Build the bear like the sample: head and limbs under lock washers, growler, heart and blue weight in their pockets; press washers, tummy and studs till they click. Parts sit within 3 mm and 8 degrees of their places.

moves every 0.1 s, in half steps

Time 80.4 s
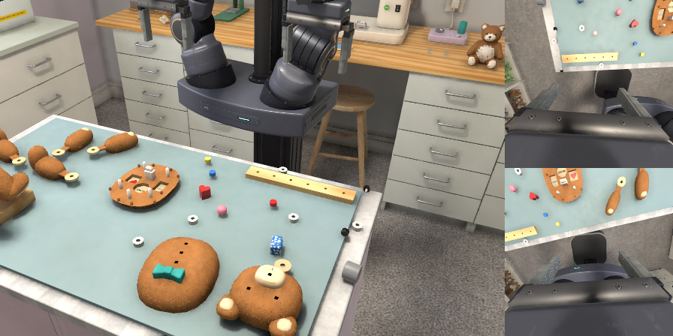C534 R447585509500600500414500551110e473521582 L528582463500600500414500552110e562521534

R499498503 L499498503
B501505500
B504517500
R503500501 B508533500
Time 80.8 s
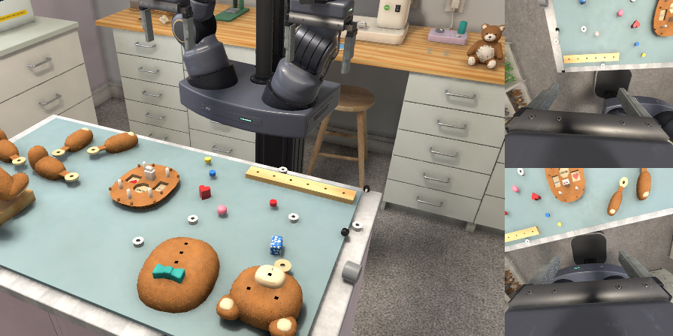C534 R449585506500600500414500551110e476521580 L531581461500600500414500552110e564521532

B511544499
B512547499
B511543500
B508532500
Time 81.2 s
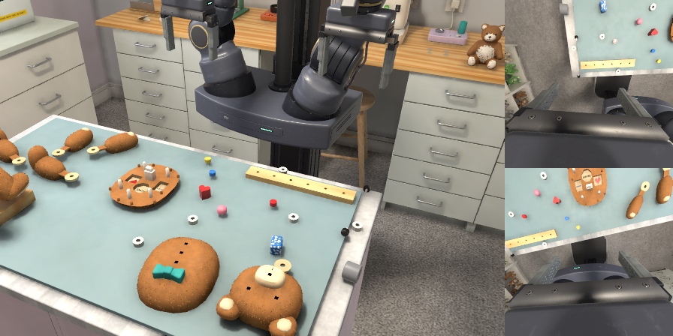C534 R464585491500600500414499551110e489521566 L546582445500600500415500552110e578521518

B504516500
hold
hold
hold
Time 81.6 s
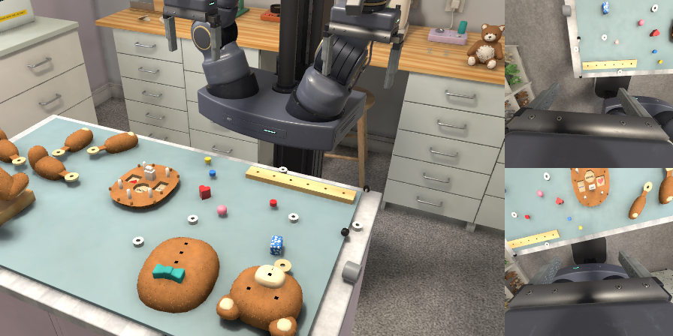C534 R464585491500600500414500552110e492520564 L546581445500600500415500552110e581521515

hold
hold
hold
hold
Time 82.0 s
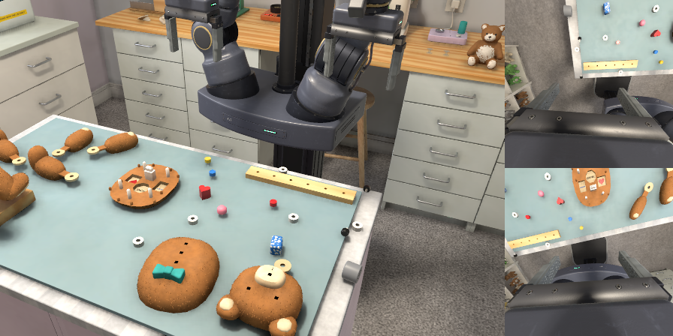C534 R465585490500600500414500551110e492521563 L547582444500600500415500552110e580521515

R479512526496482502460 L482516477494498502460
R457528548493462503460 L466536449490496507460
R441538566490446502460 L453548429486496508460
R434542576488438503460 L446554419482496510500
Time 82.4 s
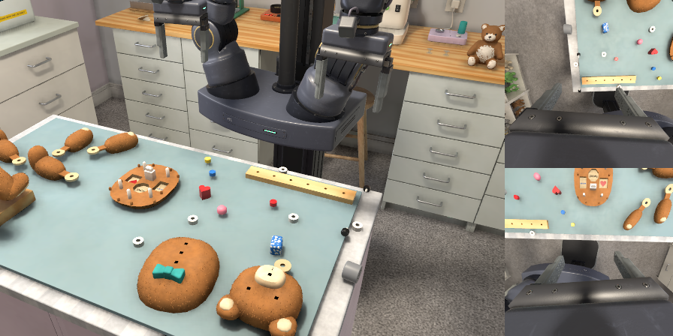C534 R456592500499600494403501523086e484517574 L539590432496600493413500550093e577521508

R439540571488442503465 L448552422482496510467
R446536566488446503500 L454548428484494509500
R451534560490450502500e416508574 L459544433486496508500
R454534556493454499500e470508547 L460542436485496506500
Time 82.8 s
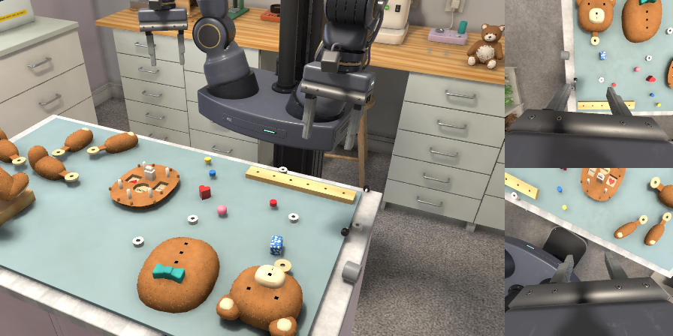C534 R444600514503599486402500483058e463517592 L529601416490598482412500547067e570523496

R458532555493456499500e516502523 L463540438485496506500
R456530560491452499500e521502519 L459542435484496509500
R445536571490444496500e501502517 L453548424482494510500
R442540572490442496500 L446556414482494508500
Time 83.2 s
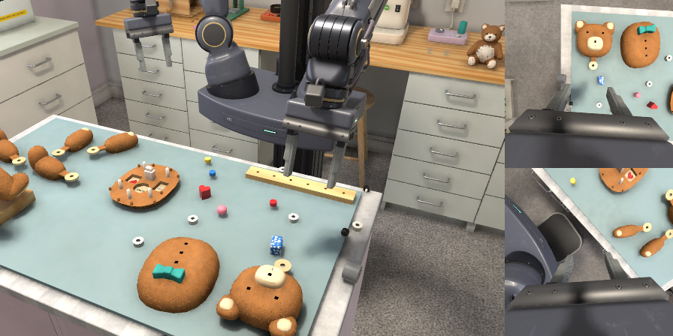C534 R433608527512598482415501447058e465517597 L520611401486595471410500544067e563528485

R448536563491450495500 L444558409480494509500
R464526548494462496500 L445560410481494510500
R481512527497480499500 L448562413481496510500
L455562424483496507500
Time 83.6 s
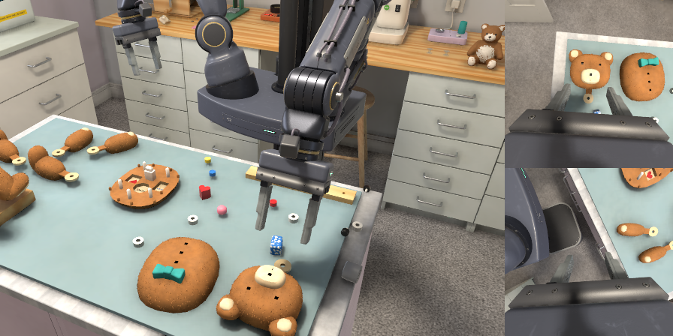C534 R426613535519596481429500429058e460518597 L508624381481589459409500541067e553538471

L469554446487496505500
L480542469491498504500
L493518490
L499504498
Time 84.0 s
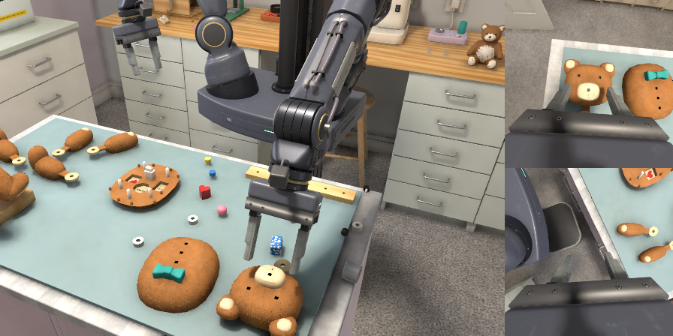C534 R426613535519596482429500429058e460518597 L505632375480587454408500539067e548545465

hold
L501498502
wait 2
L502496504
hold
R502498504
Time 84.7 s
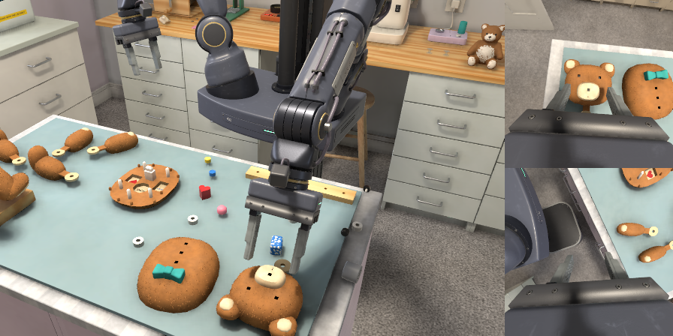C534 R426613535519597482429500429058e460518597 L505632376480587454408500539067e548545465

hold
hold
L500522500
L499544498
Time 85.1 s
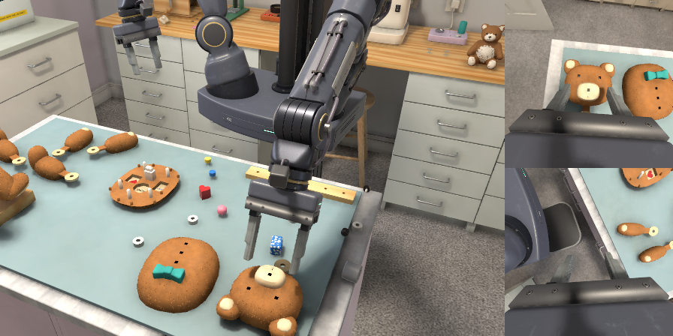C534 R427613535519597482429500429058e461518597 L505633375480586454408500539067e548545464

L499536498
L500512500
hold
hold
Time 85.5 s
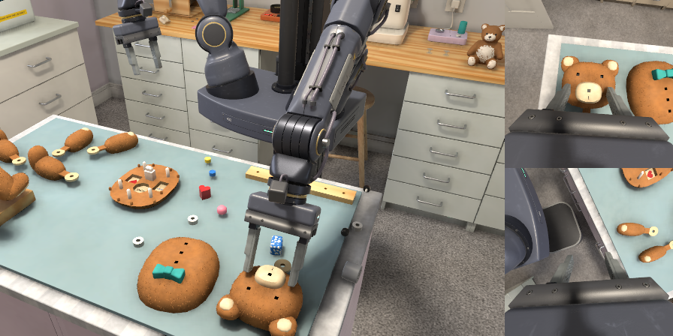C534 R427613535519597482429500429058e461518597 L505638375480587454408500539067e547548462

L501498502500500500460
L501498502500500500460
L501498502500500500460
hold
L500498500500502500460
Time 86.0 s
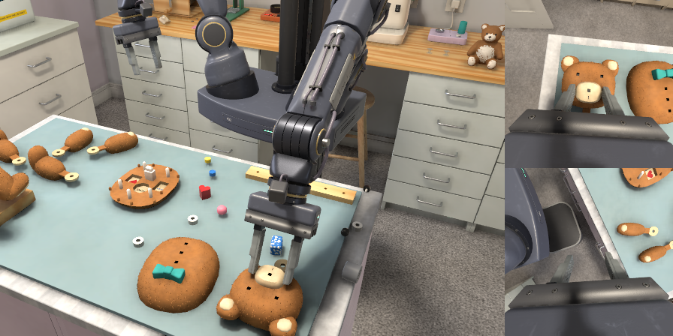C534 R427613535519597482429500429058e461518597 L505638375480587454408500539049e547548462

L500498500500502500490
L501492502500500500490
L496466506500500500490
L489436509
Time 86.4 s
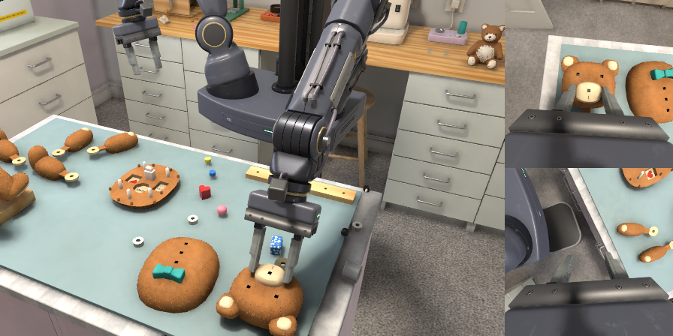C534 R427613535519597482429500429058e461518597 L504636375480587454408500540048e547547463

L466420523
L442426542
L414448558
L398478567
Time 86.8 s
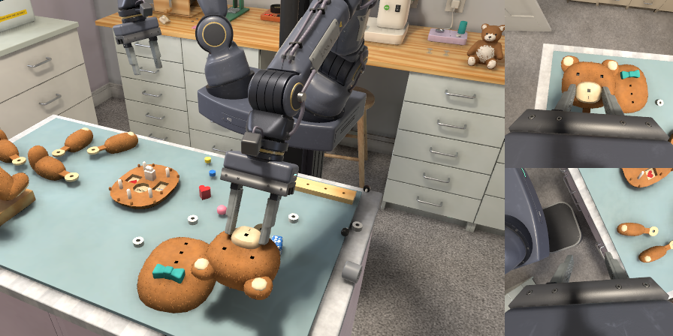C534 R427613535519597482429500429058e461518597 L492621383480587454408500540048e542539471

L394496569
L395500570
L393500571
L393500571
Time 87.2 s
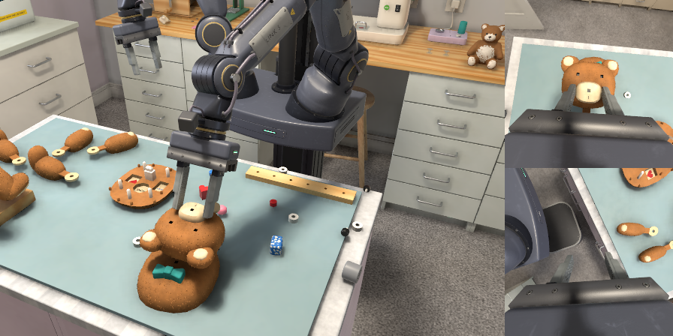C534 R426613535519597482429500429058e461518597 L468621398480587454408500540048e528538478

L397500570
L393500571
L392500569498498501500
L391504572
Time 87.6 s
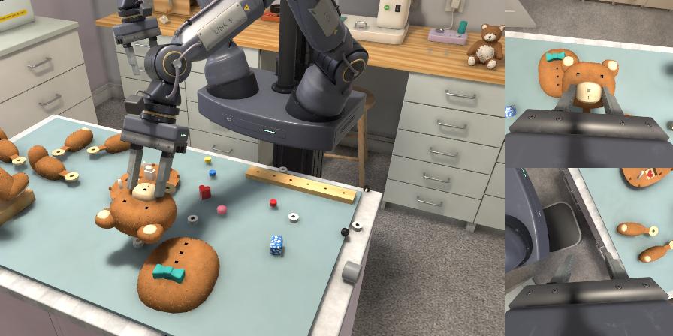C534 R426613535519597482429500429058e461518597 L445622412481587454408500539048e513541485

L395510570
L405520564
L434534543
L464540524
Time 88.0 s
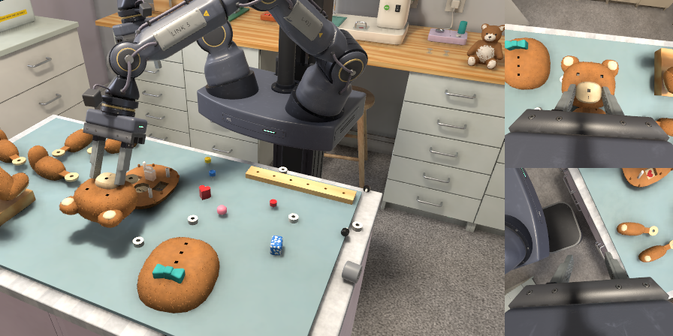C534 R426613535519596482429500429058e461518597 L425626425481586454408501539048e499548491

L489528509
hold
R503498501
hold
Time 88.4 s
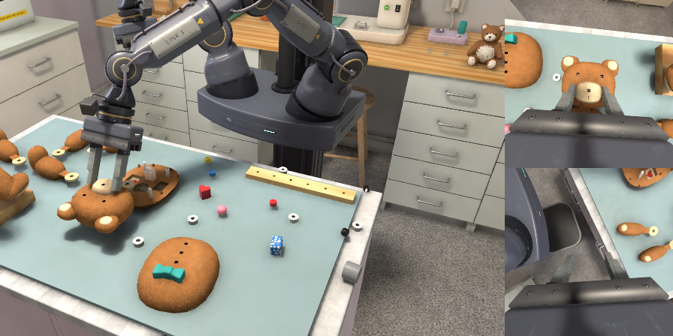C534 R426613535519596482429500429058e461518597 L423630426480586454408500539048e497550491

hold
hold
hold
L504498498
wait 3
L503504501
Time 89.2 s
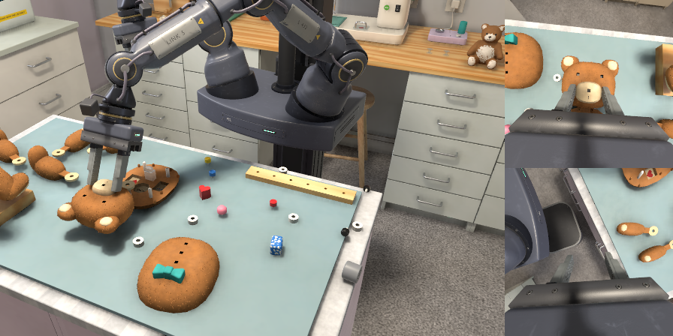C534 R426613535519596482429500429058e461518597 L423630426480586454408500539048e497550491

L503508501
L504512500
L504512500
L503514501
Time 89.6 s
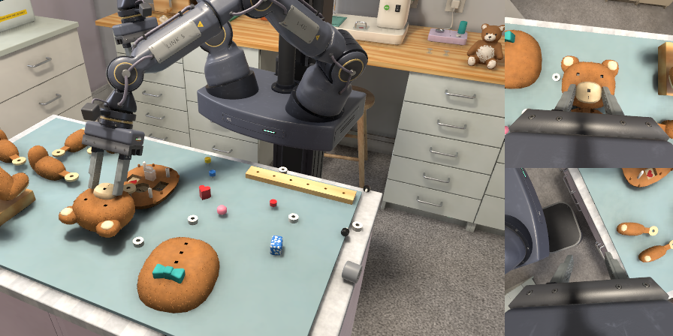C534 R426613535519596482429500429058e461518597 L424633426480586454408500539048e497551491

L503516501
L503520503
L504522505
L503514503
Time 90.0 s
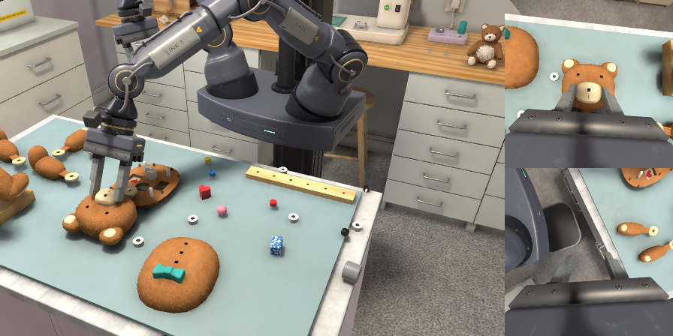C534 R426613535519596482429500429058e461518597 L424637425480586453408500539048e495553491

L503508503
L502504499
hold
hold
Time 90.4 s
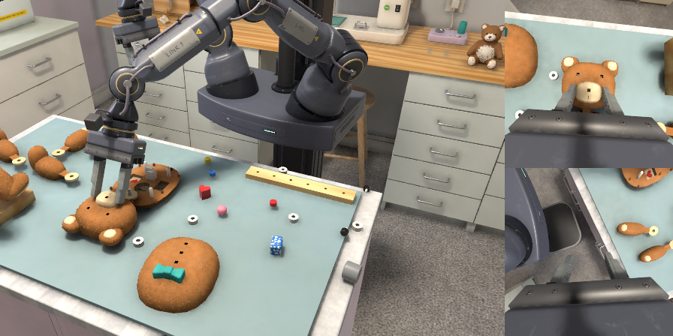C534 R426613535519596482429500429058e460518597 L424638426481586453408500539048e495553491

hold
L503498501
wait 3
R497510482499480498500 L503498501500500500515
R488520462499458498500
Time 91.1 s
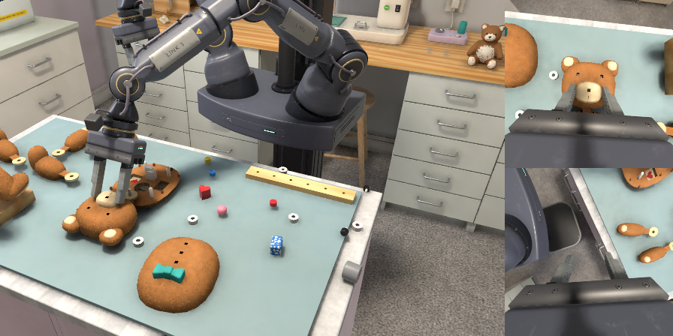C534 R426614534520596482433500426058e457518597 L424638426480586454408500539048e495553491

R480530448497440497500
R477534440496430495500
R476536438498428494500
R476538438498426494500 L504494498
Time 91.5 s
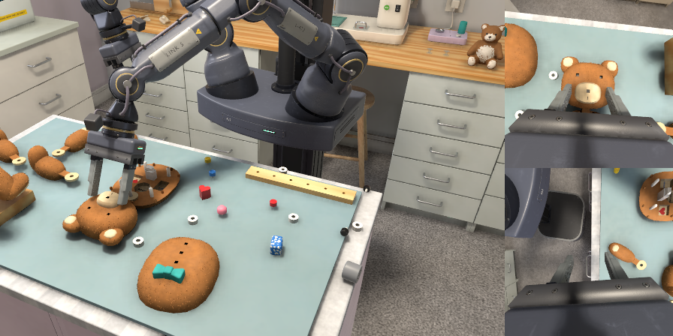C534 R421621521530595493476501403058e426528591 L424638426481586454408500539063e495553491

R476538438500426494500 L508470499502500499500
R475538441500428494500 L520448496504502498500
R475542441500428496500 L555442487507504497500
R475544446500434496500 L590454477511506495500
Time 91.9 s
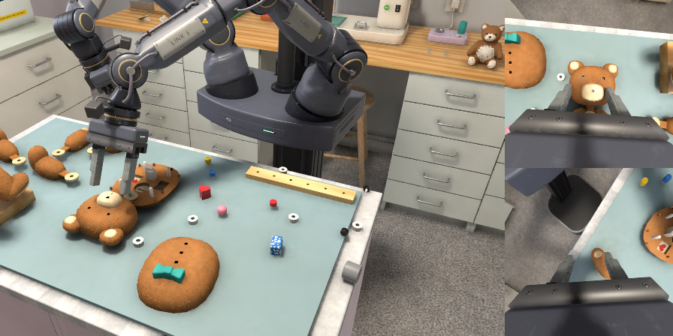C534 R415630508534593511531500405058e405545573 L429629425481588456409501541063e501547489

R481544456501448497500 L614466471515506494500
R488540471501464497500 L620476471517508493500
R495524489500482500500 L623480472518508490500
R499508498 L623480472518508490500
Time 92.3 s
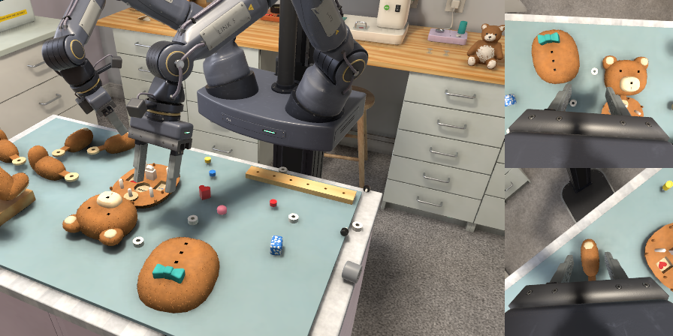C534 R411638501531592522557500418058e399555561 L454624418484593468411500546063e520538482

L623480472516508491500
L624482469516508491500
L626482469516508491500
R503498501 L625482471518510490500
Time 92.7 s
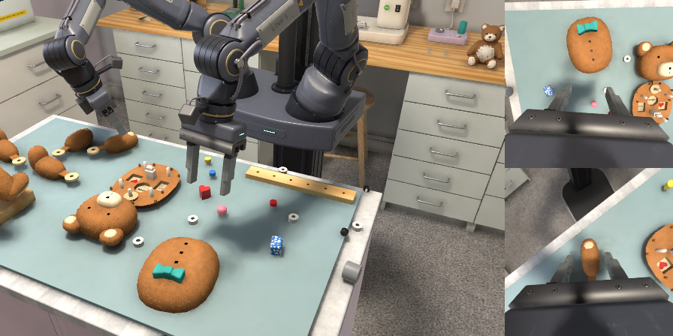C534 R411638501531593521557500418058e399555561 L480620412488597480414500551063e537535478

L623480472517510489500
L622480470515508489500
L624480469515508489500
L620480471515508489500
